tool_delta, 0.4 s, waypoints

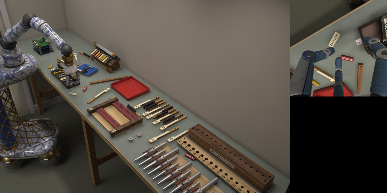R -516 1070 1723, 0 100 1, 34 -1 94, 56, tips 0 -20 146, 60 34 147, -16 10 147. Base. Camera 1153, -1 57 82, 100 2 0

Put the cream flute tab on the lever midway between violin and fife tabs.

R464487522500501445501m499500500 B500500500
